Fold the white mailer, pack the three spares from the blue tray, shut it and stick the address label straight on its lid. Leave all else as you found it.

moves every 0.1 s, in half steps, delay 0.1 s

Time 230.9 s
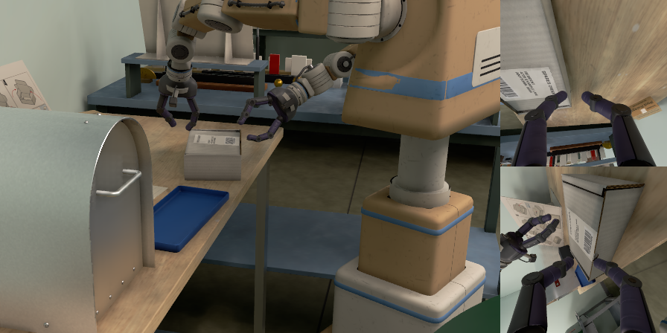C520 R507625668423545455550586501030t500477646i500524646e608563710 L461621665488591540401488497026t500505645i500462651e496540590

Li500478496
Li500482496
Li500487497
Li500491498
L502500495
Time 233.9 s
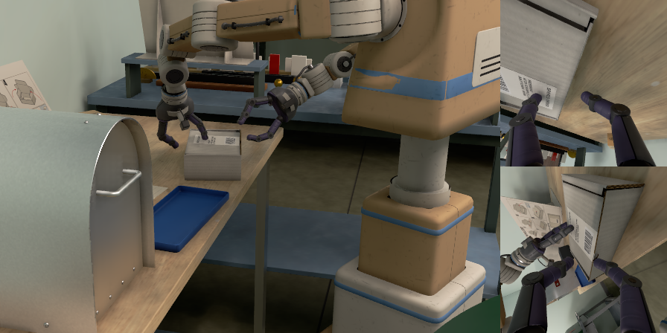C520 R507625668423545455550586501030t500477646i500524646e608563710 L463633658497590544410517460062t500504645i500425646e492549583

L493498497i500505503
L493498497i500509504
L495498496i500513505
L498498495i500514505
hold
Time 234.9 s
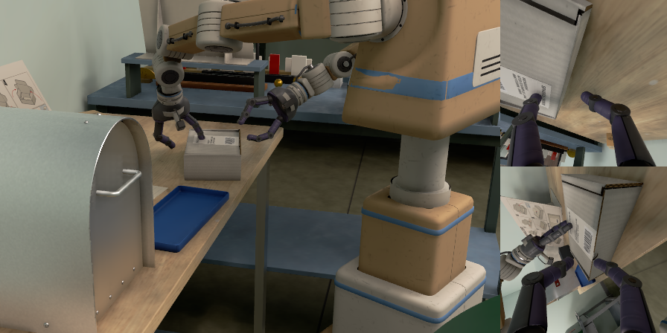C520 R507625668423545455550587501030t500477646i500524646e608563710 L460633659498590544410518461063t500504645i500424646e494550586

L489508495
L489506495
L494504495
R501496498
hold
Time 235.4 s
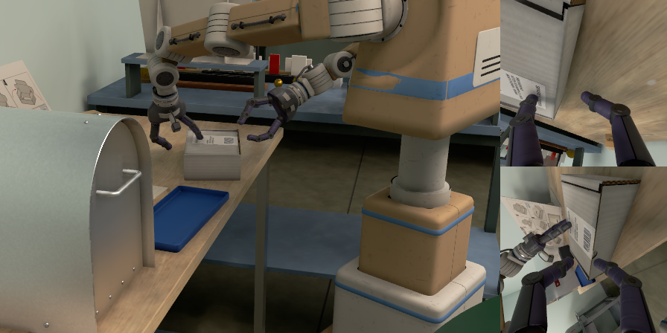C520 R507625668423545455550586501030t500477646i500524646e608563710 L458634659499590544410518461067t500504645i500420644e499552590

hold
R504488515500500491500t500493500i500506500 L505484494493500510500
R509478533501500483500t500481500i500518500 L510466498491504516500
R511474540501500478500t500481500i500519500 L510462502489508524500
R511472540502500477500i500514500 L512466503487512529500
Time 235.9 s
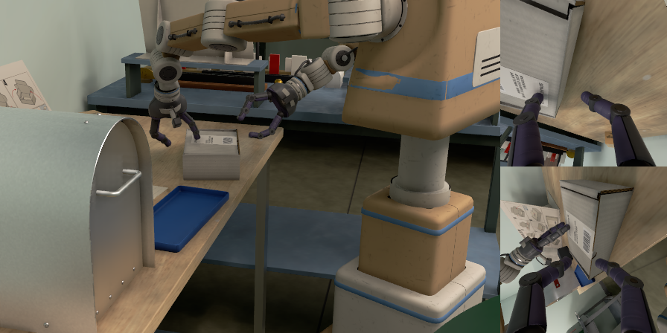C520 R507623671426550456555583501043t500469646i500529647e608559712 L458631659495591542408513462057t500504645i500430649e496549588

R507470543502498477500 L515470507485514533500
R505470544501498478500 L515474507485514533500
R499468546501500478500 L512476508484512530500
R496464549501500478500 L512476508484514532500
R497462551501500478500 L511476505484514532500
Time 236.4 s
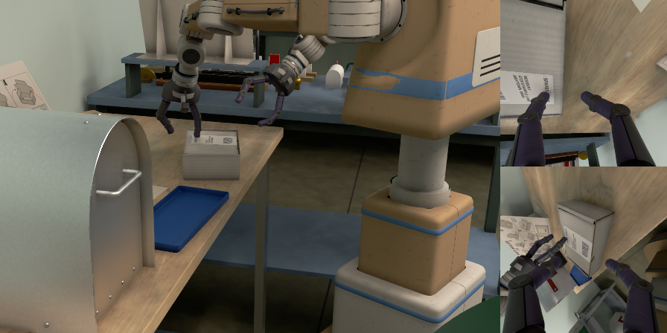C520 R509616684438564456571570502069t500457646i500543647e605547714 L460624661474591532405482474051t500504645i500436650e497541590

R498462549502500477500 L509478504487512529500
R496462549502500477500 L512494503492508518500
R496464544503500479500 L512510499
R498476525 L524512495
R499488506502500496500 L539506496
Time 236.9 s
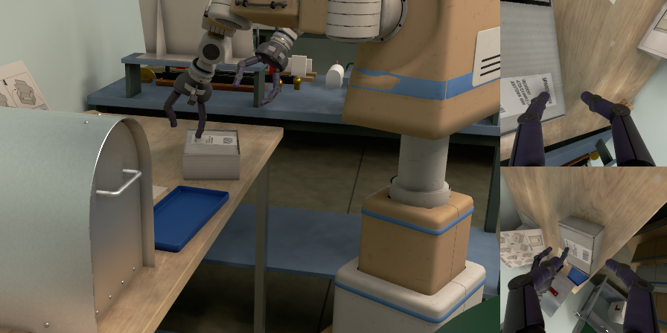C520 R508607698452576456584555502070t500457646i500543647e595536707 L462622663458587526409461485051t500504645i500436651e501540595

L547506497
R503498497 L551506499
L551506499
L552506497
L550506496
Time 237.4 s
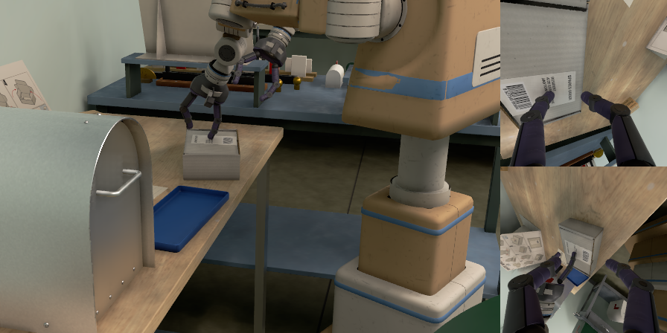C520 R508606699453577456585553502070t500457646i500543647e593535706 L473622664458587526409461484043t500504645i500444652e501539595

L545506498
L532508497e514504513
L520508496e514502513
hold
hold
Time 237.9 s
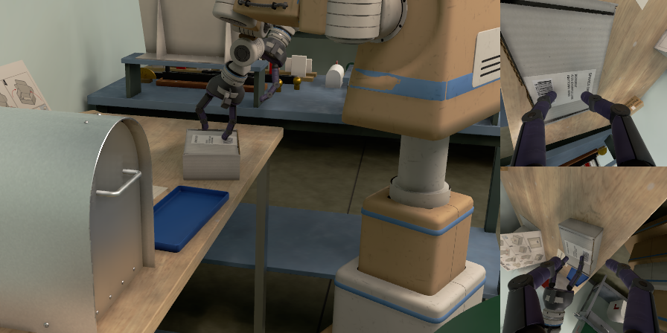C520 R508606699453577456585553502070t500457646i500543647e593535706 L482623664458587526409461484039t500504645i500448653e503538597

hold
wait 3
R504496495
hold
R504496495
hold
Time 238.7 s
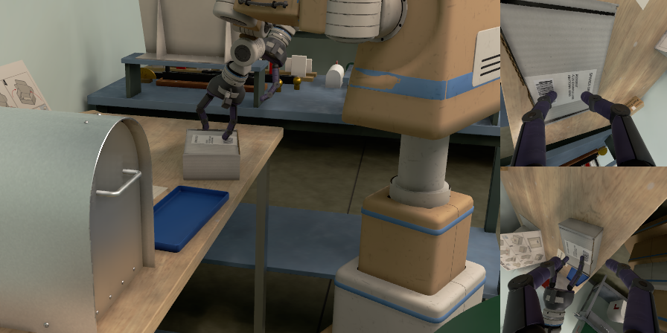C520 R508606699453577456585553502070t500457646i500543647e594535706 L482623664458587526409461484039t500504645i500448653e503538597

hold
L515506496
L524506495
L528506497
L524506495
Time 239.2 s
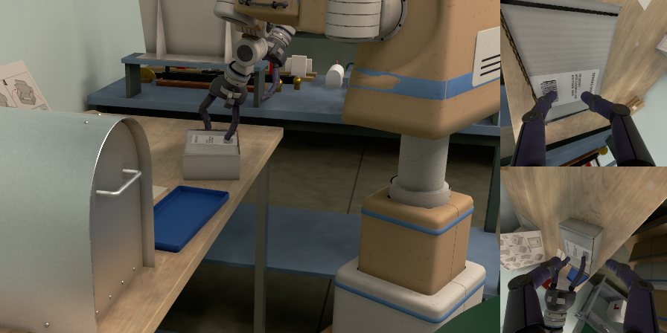C520 R508606699453577456585553502070t500457646i500543647e594535706 L484623664458587526409461484039t500504645i500448653e504538598

L517506497
hold
L497498497
L489488495
L483476494
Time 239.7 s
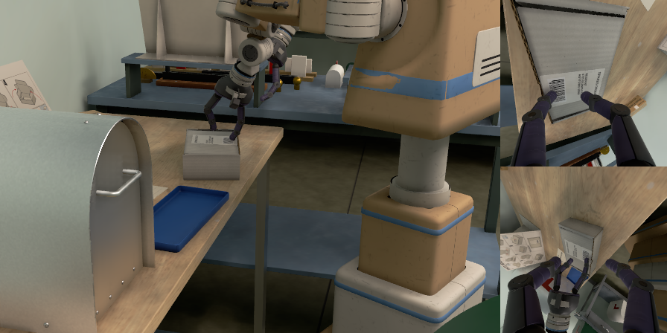C520 R508606699453577456585553502070t500457646i500543647e594535706 L486623664458587526409461485042t500504645i500445652e505538598

L482466496
L491474496
hold
hold
hold
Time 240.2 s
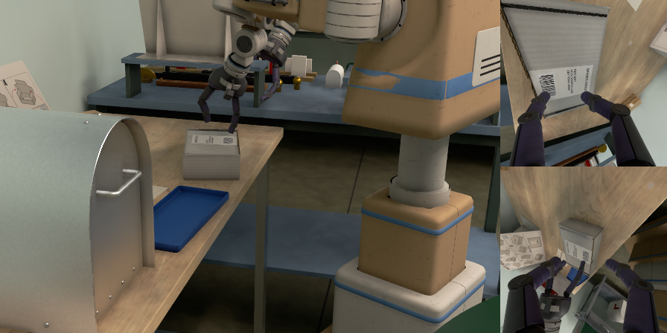C520 R508606699453577456585553502070t500457646i500543647e594535706 L483618664458587526409461485050t500504645i500437651e503535597

hold
hold
L499498497
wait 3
L512458477t500533503i500511496
L528422456t500553503i500499496e479438473
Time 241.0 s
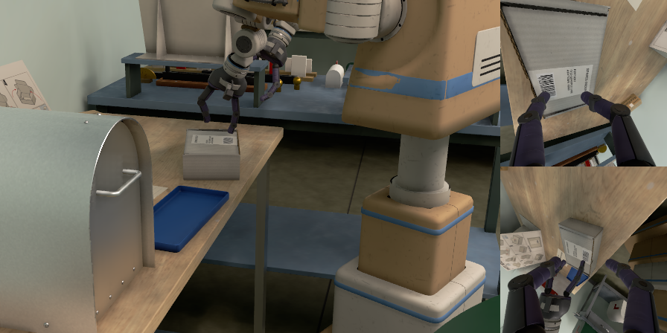C520 R508606699453577456585553502070t500457646i500543647e594535706 L483618664458587526409461485050t500504645i500437651e503535597

L544430432499502497500t500555502i500489496e478426466
L554460414494506493500t500540498e483430464
L558472410493506490500e487432461
L559474406493506490500t500510498e493432462
L559474406493506490500e495444463
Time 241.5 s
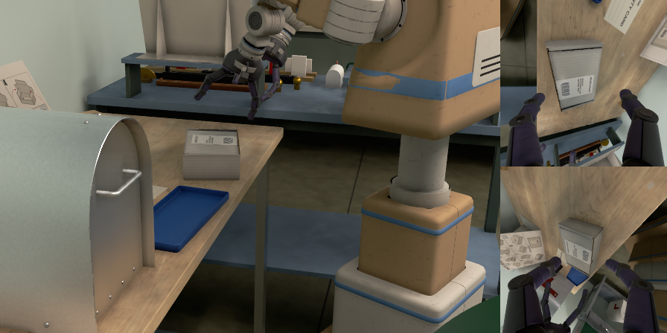C520 R508606699453577456585553502070t500457646i500543647e594535706 L495604646462589527407464489123t500569647i500429647e498517588

L561474407491506490500e495454463
L561472407491506490500e503448464
L555474415493506490500e506452468
L535484446e503474479
L513494480
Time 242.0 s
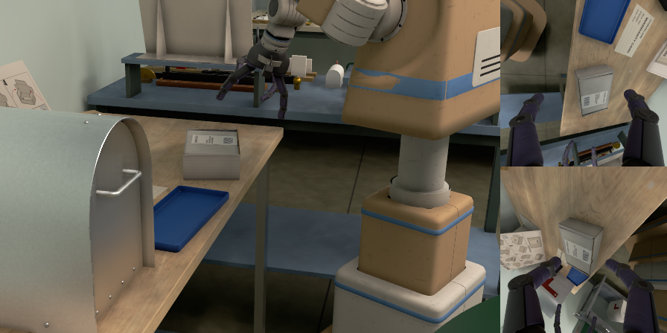C520 R508606699453577456585553502070t500457646i500543647e594535706 L511598623471592525404471496126t500572646i500429647e498502578

hold
hold
hold
hold
L503496497
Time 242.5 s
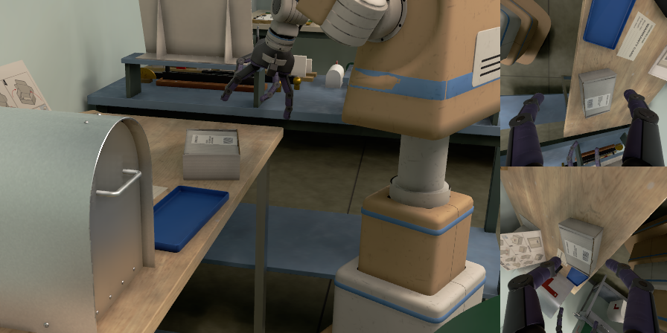C520 R508606699453577456585553502070t500457646i500543647e594535706 L512597620472593524404472497126t500572646i500429647e499501577

hold
L503498499
L503498499
hold
hold
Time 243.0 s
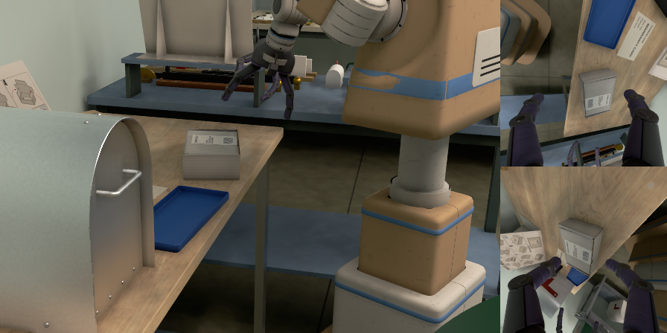C520 R508606699453577456585553502070t500457646i500543647e594535706 L513597620472593523404472497126t500572646i500429647e499501577

hold
hold
hold
hold
hold
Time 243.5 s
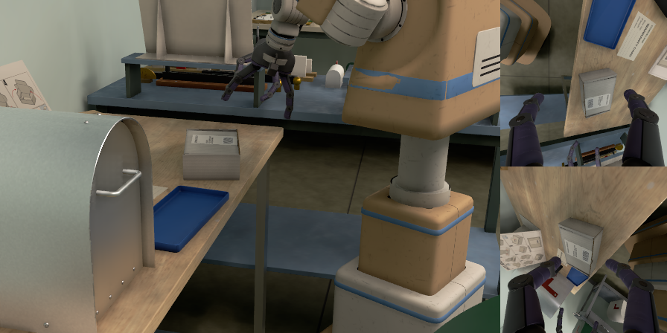C520 R508606699453577456585553502070t500457646i500543647e594535706 L513597620472593523404472497126t500572646i500429647e499501577

hold
hold
hold
hold
hold
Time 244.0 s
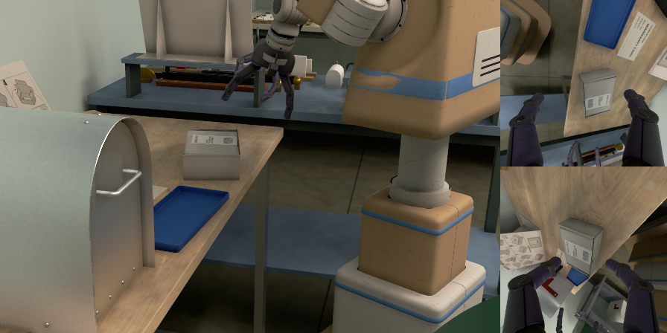C520 R508606699453577456585553502070t500457646i500543647e594535706 L513597620472593523404472497126t500572646i500429647e499501577

done
